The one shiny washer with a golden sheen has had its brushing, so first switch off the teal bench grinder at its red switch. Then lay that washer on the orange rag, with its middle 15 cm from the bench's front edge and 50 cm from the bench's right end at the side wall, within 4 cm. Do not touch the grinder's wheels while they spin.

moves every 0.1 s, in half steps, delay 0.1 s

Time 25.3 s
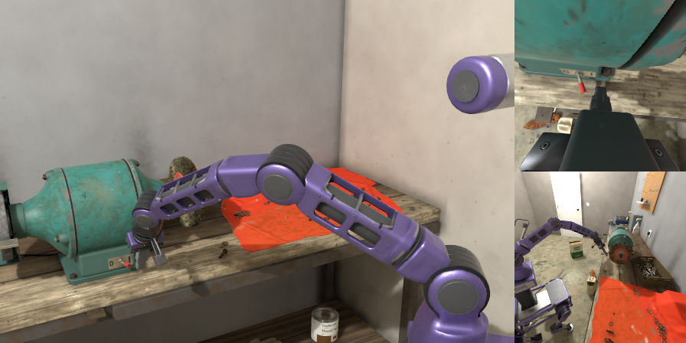C517 R427657552472582550587500549000e517575483

R493498497
R486496492
R480498489
R478498490
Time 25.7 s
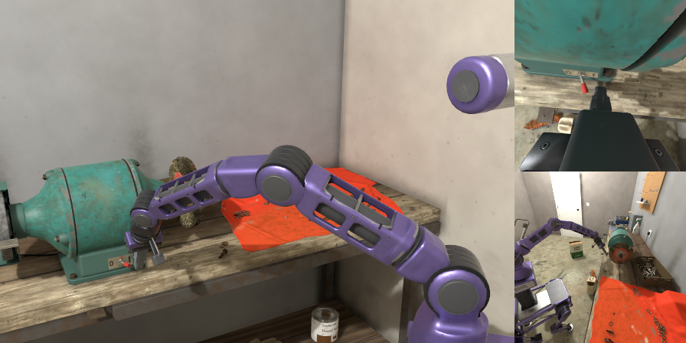C517 R426657552472582550587500549000e517575483

R480500489
R480498489
R478498492500500502500
R482500493
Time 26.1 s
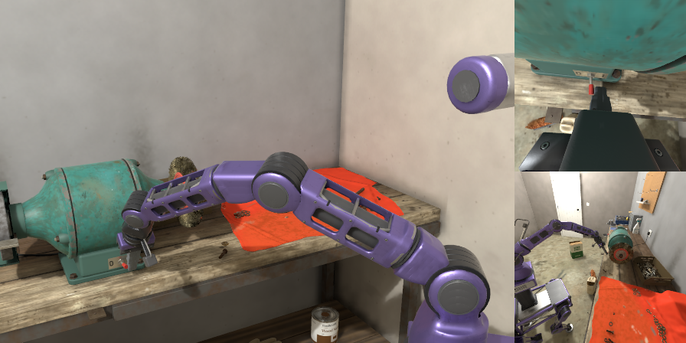C517 R422656549473582550587500549000e515579482

hold
hold
hold
hold
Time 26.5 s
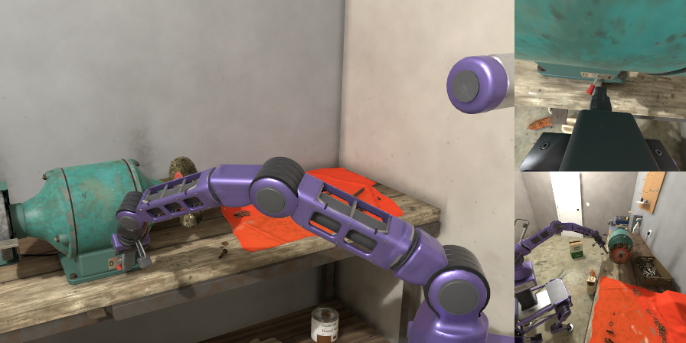C517 R419656548472582550588500548000e514581482

hold
R500500500
hold
hold
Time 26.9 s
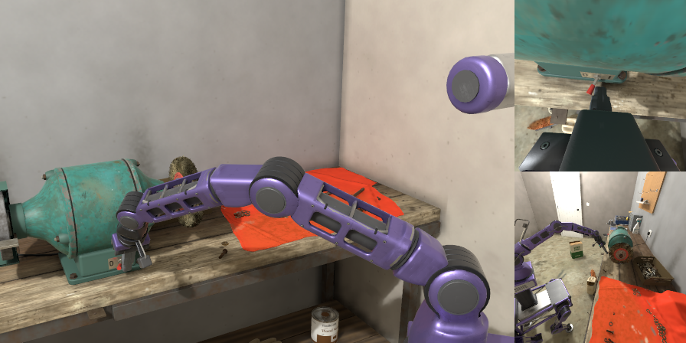C517 R419656548472582550588500548000e514580482

hold
R505492495
R516480489500500500510
R539468489500494498506
